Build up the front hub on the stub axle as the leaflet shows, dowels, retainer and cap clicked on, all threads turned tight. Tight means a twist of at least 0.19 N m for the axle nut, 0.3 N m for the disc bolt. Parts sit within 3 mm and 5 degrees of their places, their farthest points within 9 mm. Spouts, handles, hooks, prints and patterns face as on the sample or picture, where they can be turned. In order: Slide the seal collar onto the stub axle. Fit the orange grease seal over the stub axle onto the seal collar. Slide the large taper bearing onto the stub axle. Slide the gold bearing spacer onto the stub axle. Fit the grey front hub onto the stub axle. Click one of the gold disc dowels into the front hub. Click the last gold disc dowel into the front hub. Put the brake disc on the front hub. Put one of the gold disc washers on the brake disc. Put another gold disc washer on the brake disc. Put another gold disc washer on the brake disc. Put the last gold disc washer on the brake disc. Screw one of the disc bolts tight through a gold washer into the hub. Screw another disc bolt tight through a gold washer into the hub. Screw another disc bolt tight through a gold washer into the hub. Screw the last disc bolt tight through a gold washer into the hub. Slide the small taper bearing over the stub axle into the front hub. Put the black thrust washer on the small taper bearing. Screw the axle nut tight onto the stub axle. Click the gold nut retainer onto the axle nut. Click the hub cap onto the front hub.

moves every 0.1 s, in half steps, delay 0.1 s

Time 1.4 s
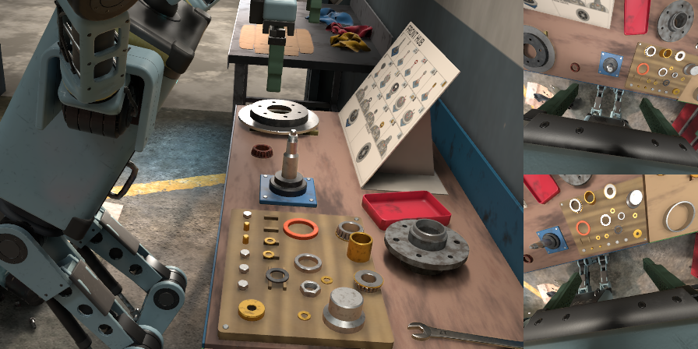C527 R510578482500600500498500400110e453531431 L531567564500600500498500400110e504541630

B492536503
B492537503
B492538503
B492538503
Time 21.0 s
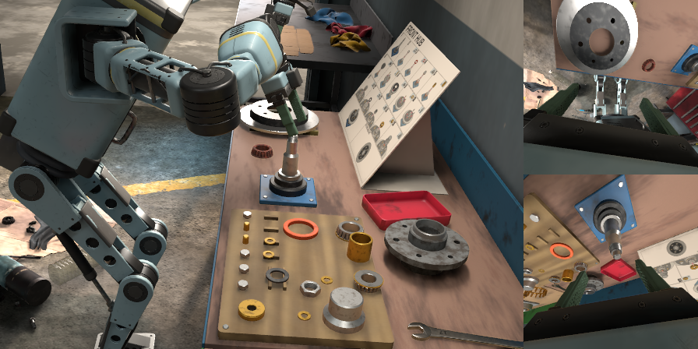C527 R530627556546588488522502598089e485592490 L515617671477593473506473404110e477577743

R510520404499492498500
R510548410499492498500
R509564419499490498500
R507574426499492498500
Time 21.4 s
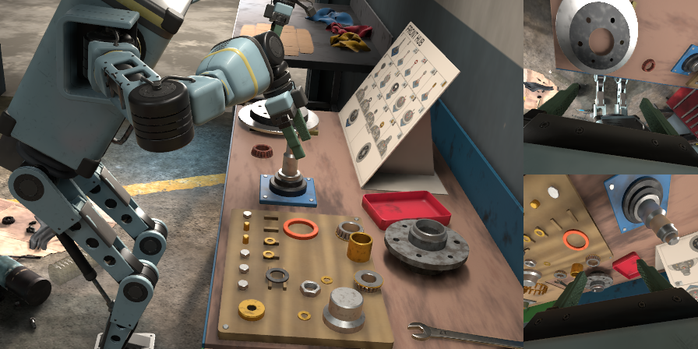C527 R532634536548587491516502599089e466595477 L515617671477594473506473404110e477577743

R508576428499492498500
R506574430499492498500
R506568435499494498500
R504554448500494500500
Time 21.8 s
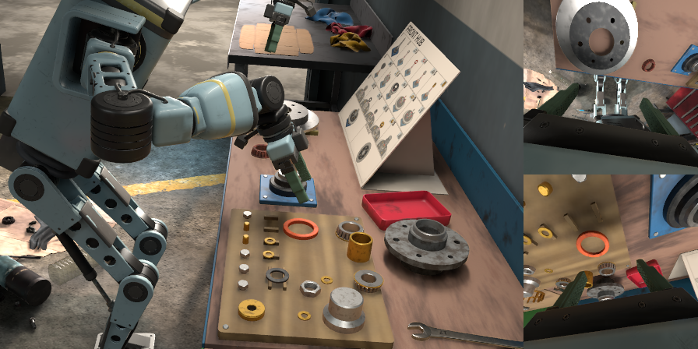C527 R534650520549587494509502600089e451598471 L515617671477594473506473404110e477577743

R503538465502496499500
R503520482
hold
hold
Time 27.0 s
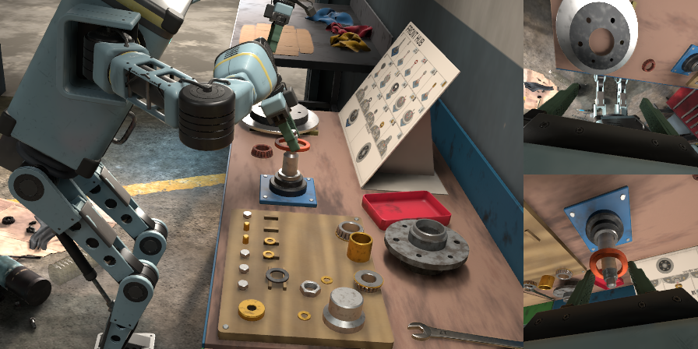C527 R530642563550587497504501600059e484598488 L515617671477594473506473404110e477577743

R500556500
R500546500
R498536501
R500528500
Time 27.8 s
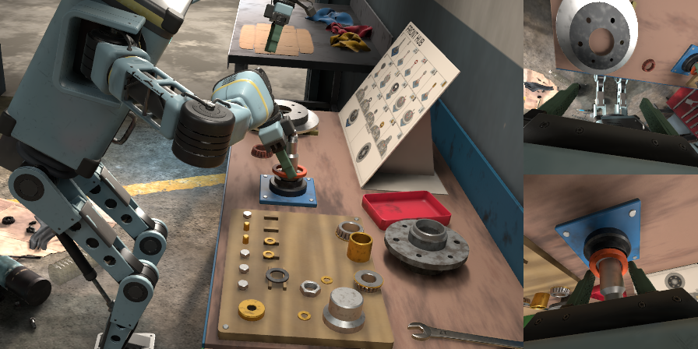C527 R530657563550586498504500600059e482607488 L515617671477594473506473404110e477577743

hold
R500500500500500500524
hold
hold
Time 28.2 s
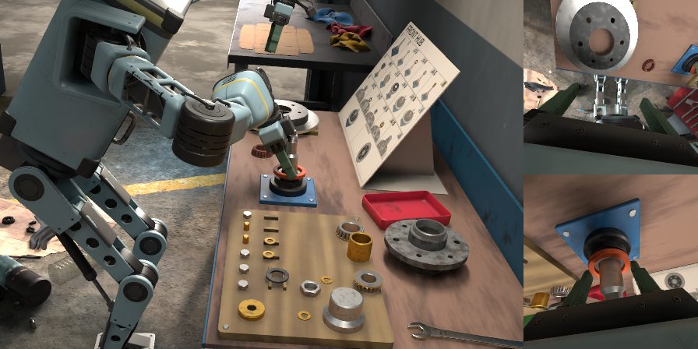C527 R530657563550586498504500600075e482606488 L515617671477594473506473404110e477577743

hold
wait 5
R500500500500500500504
hold
R500504500500498500500
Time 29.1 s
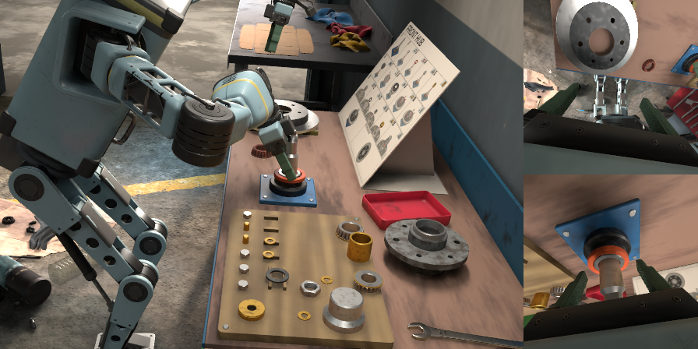C527 R530657563550587498504500600087e482606488 L515617671477594473506473404110e477577743

R502514499500496500500
R502516499498496501481
hold
hold
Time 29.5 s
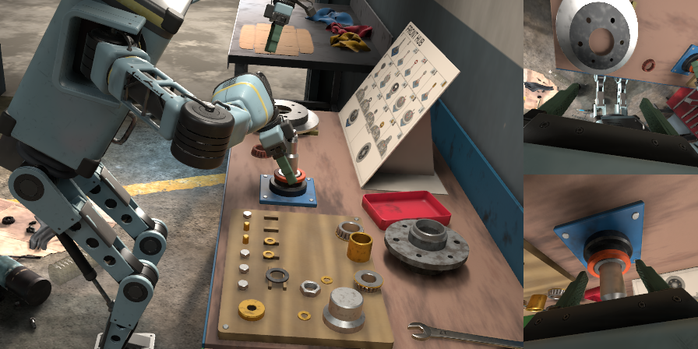C527 R530659563550587498502501600078e482607488 L515617671477594473506473404110e477577743

hold
R498500501502500499497
hold
R498500501500500500517
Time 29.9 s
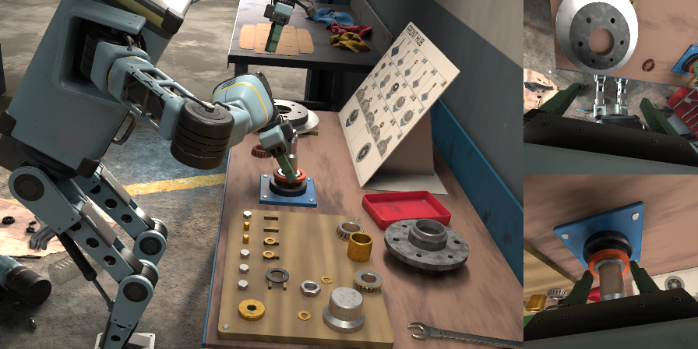C527 R530659563550586499502501600066e482607488 L515617671477594473506473404110e477577743

hold
R498500501
hold
hold
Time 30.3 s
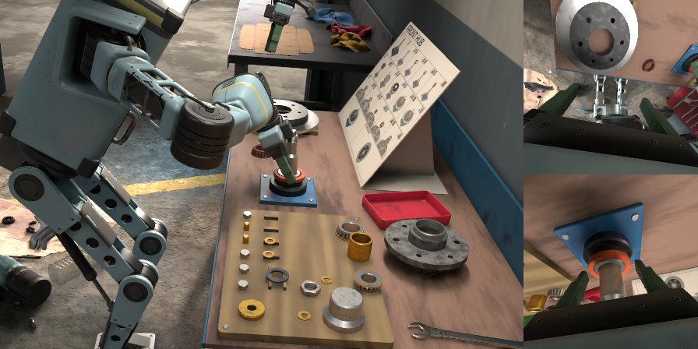C527 R529659563550587498502501600083e482607488 L515617671477594473506473404110e477577743

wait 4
R500476500501500502500
R500450500
R500422500499502504500
R500406500500502506500e512450504
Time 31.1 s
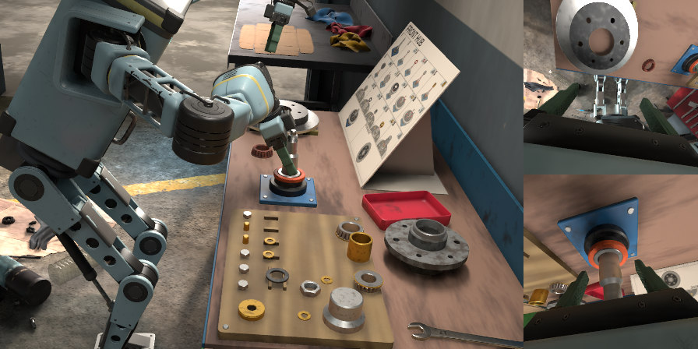C527 R529652563549587498502501600083e482605488 L515617671477594473506473404110e477577743

R500396500500502506500e509442503
R502398493500502506460
R518424465499506511460
R530460433501510516460
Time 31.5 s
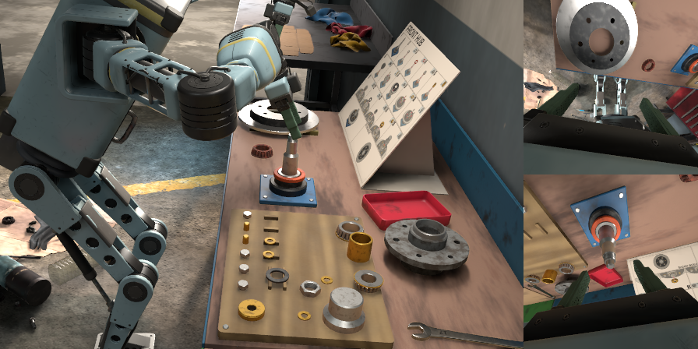C527 R530630561545589497504501600072e484594489 L515617671477594473506473404110e477577743

R540496417504514520467
R541524415504514520500
R541542415503514520500
R541548415502514518500
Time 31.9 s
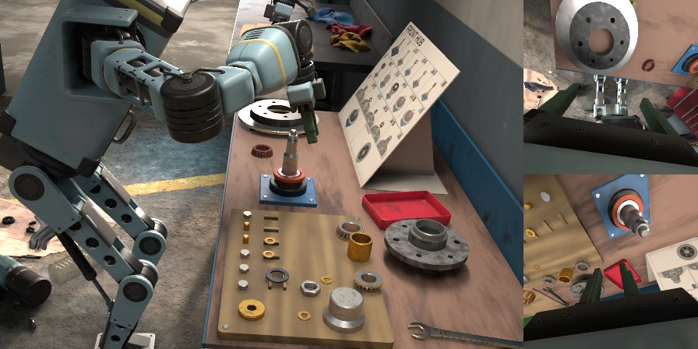C527 R539631543530595496514500599031e478593484 L515617671477594473506473404110e477577743

R542550417504514518500
R541550415504514520500e494508496
R541550415504514520500
R540548417504514518500
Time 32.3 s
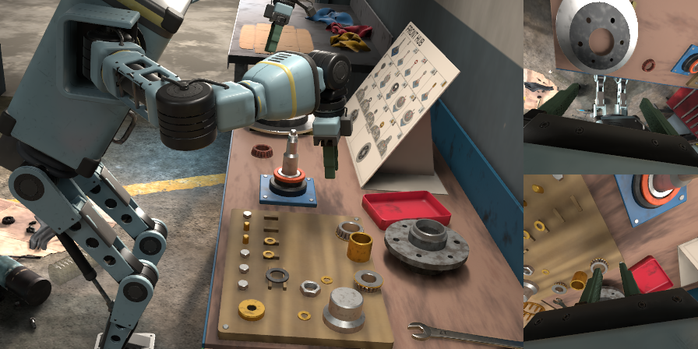C527 R548642525515599496524500597031e476596482 L515617671477594473506473404110e477577743

R536546425504514518500
R532546432504514518500
R521544455502510512500
R510540480
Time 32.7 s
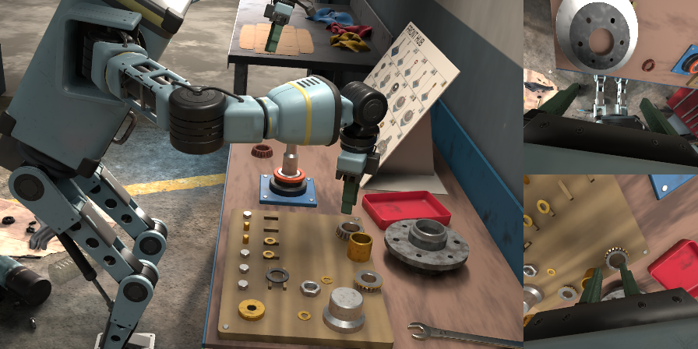C527 R555652509500600499534501594031e480599486 L515617671478594473506473404110e477577743

R504524494500502500500
R502508499
hold
hold
hold
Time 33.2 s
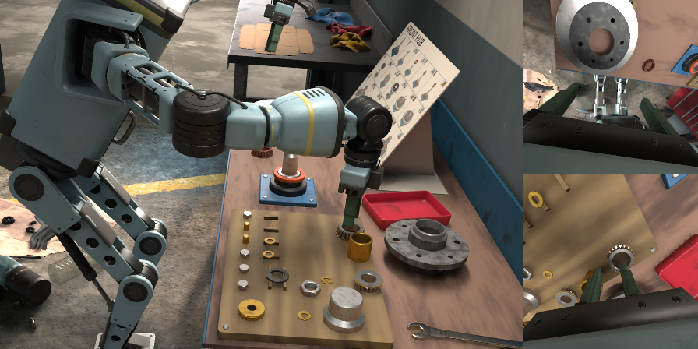C527 R556656508500600499535501594031e481601487 L515617671477594473506473404110e477577743

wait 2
R500516500500500500496
R500534500
R501538502
R501532502
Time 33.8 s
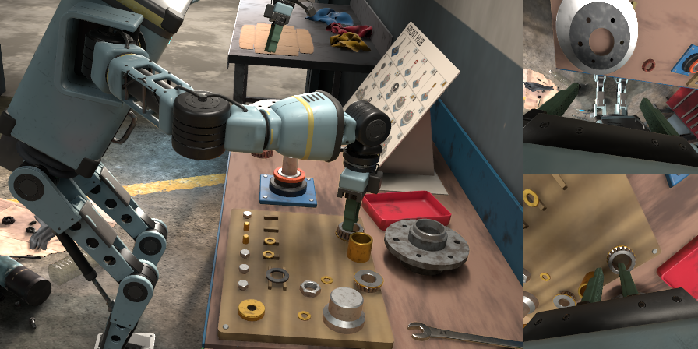C527 R556660508499600499535501594027e481602487 L515617671477594473506473404110e477577743

R500524500
R499514498
hold
hold
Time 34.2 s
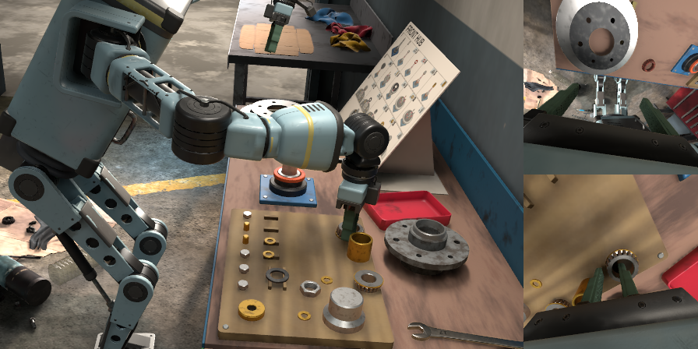C527 R556665508500600499535501594027e481605487 L515617671477594473506473404110e477577743

R500500500500500500473
hold
hold
hold
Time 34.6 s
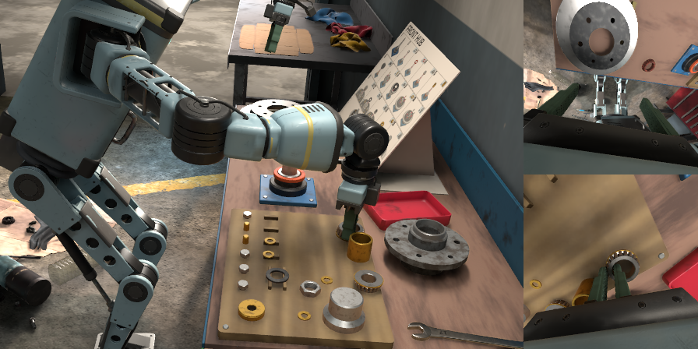C527 R556665508500600499535501594013e481605487 L515617671477594473506473404110e477577743

hold
hold
R499478498500496500500
R500452494500494500500
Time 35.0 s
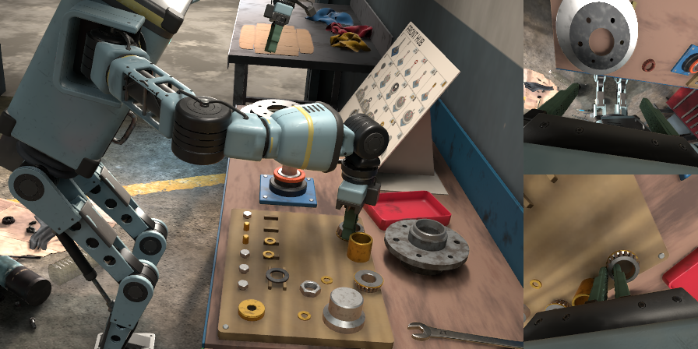C527 R556665508499600499535501594012e481605487 L515617671477594473506473404110e477577743

R504432473500494500500
R504430450
R506454422502496499500
R508484403
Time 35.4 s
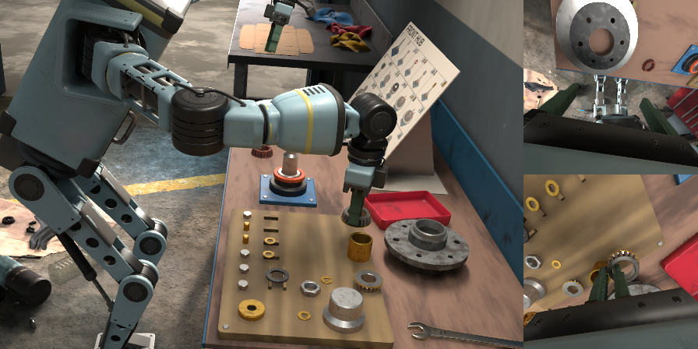C527 R557652500499600499531501595012e481600486 L515617671477594473506473404110e477577743

R507498394500496500500
R508502396
R508512403498496501500
R506524416
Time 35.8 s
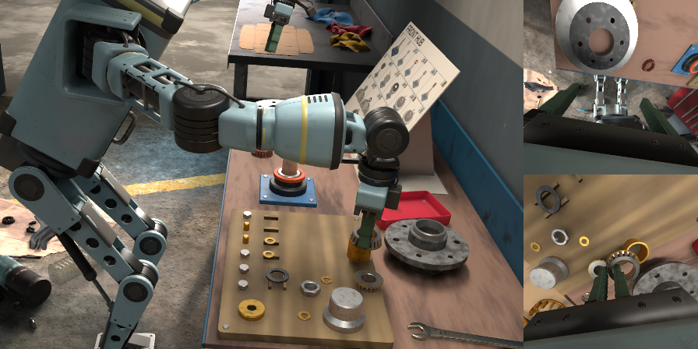C527 R559652477499600500528501596012e481599487 L515617671477594473506473404110e477577743

R506532441499498498500
R503536465499498498500
R503530484
R502522493
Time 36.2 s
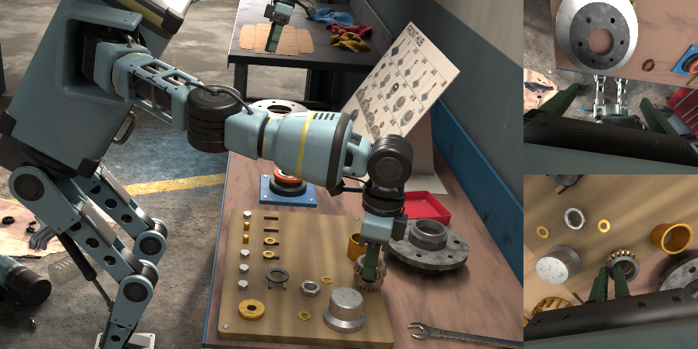C527 R560659466499600499527501596012e487600492 L515617671477594473506473404110e477577743

R502512499
hold
hold
hold
R498500501500500500514
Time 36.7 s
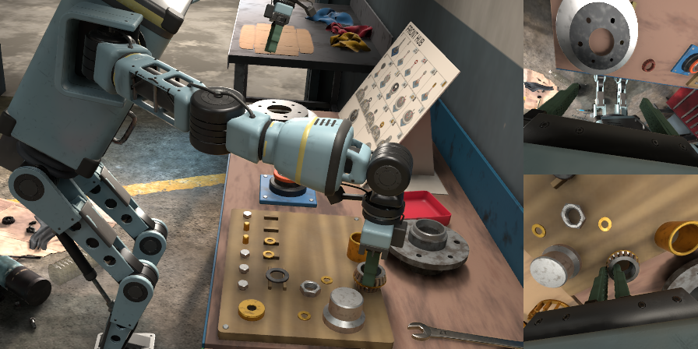C527 R560661465499600499527501596012e488602493 L515617671477594473506473404110e477577743

hold
hold
hold
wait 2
R504486499497498492500
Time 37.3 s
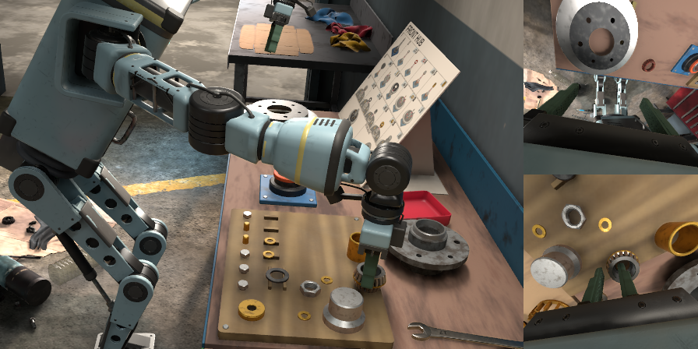C527 R560661465499600499527501596026e487602492 L515617671477594473506473404110e477577743

R506472498495496485540
R506460498494496477540
R507458502492496471540e436482447
R507466508492498469533
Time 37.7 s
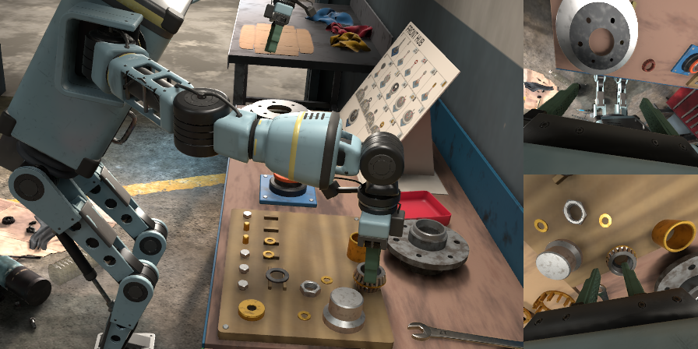C527 R561656465510599496524501597046e480600485 L515617671477594473506473404110e477577743

R507480515493500466500
R508496516491500467500
R506508519492500471500
R505516515495500478500
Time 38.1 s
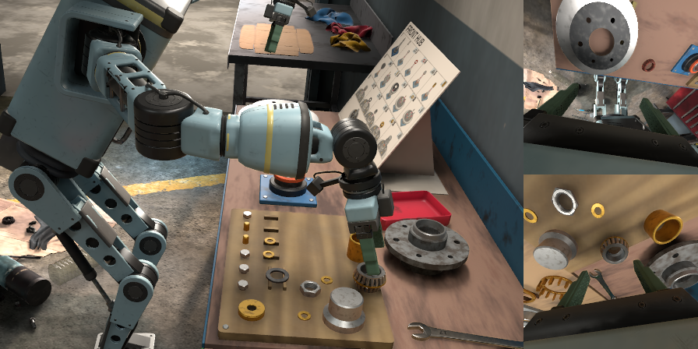C527 R562651468534594490524502597079e466599476 L515617671477594473506473404110e477577743

R503518509497500486500
R502512506
hold
hold
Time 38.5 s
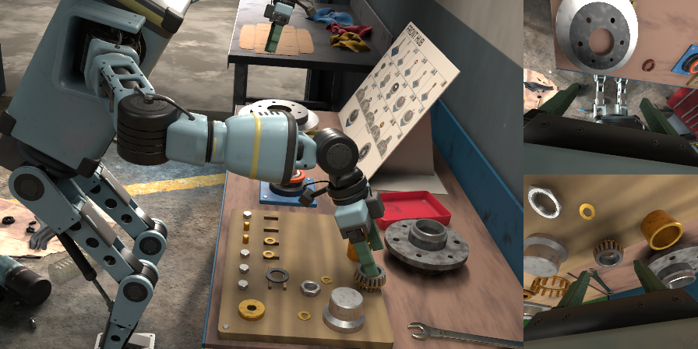C527 R563655470544589488524501597079e461600474 L515617671477594473506473404110e477577743

R500500500499500498500
hold
hold
hold
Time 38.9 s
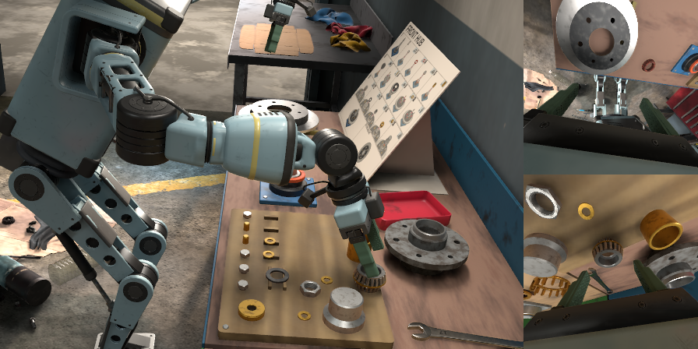C527 R563655471545588488524501597079e460600474 L515617671477594473506473404110e477577743

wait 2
R500516500501498502496
R502532499
R502538499500500500500
R500532500
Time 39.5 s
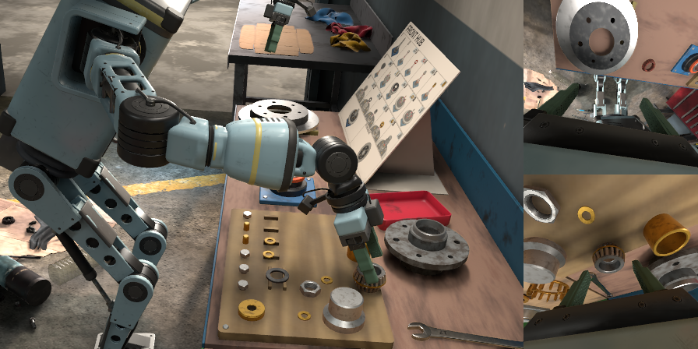C527 R563659470544589488523501597075e461601474 L515617671477594473506473404110e477577743

R500522500
R500512500
R500506500
R500502500
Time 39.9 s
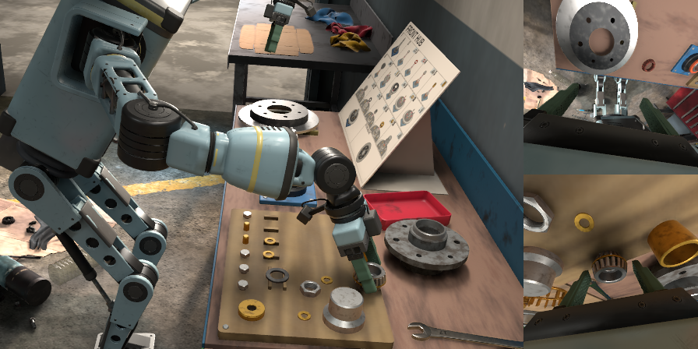C527 R563663471544589488524501597075e461603475 L515617671477594473506473404110e477577743

hold
R500500500500500500460
R500500500500500500460
R500500500500500500460
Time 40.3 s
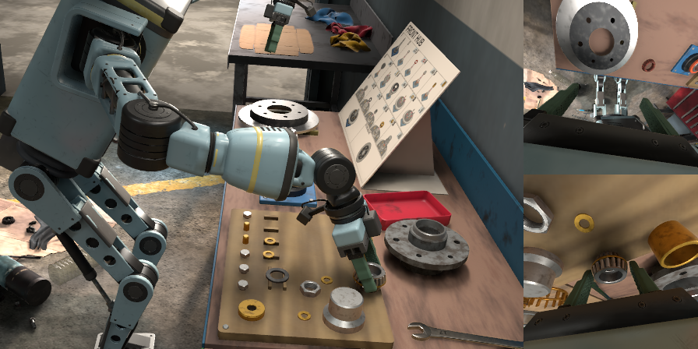C527 R563664471545589488524501597060e461603475 L515617671477594473506473404110e477577743

R500500500500500500490
R500500500500500500490
R500500500500500500490
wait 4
R499476504500496500500
R497454511500494500500
R490438533
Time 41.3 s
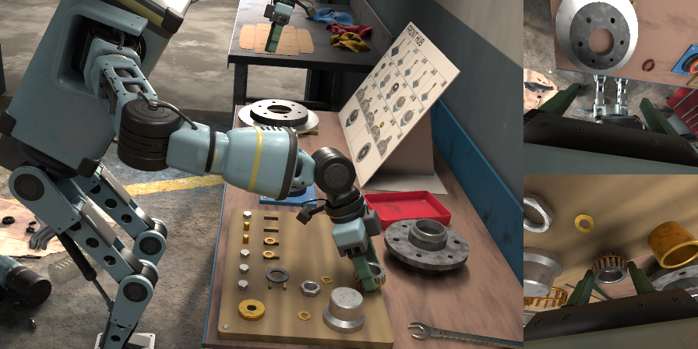C527 R563662471544589489522501597060e461602475 L515617671477594473506473404110e477577743

R480436559
R471444579
R466458589
R466468594
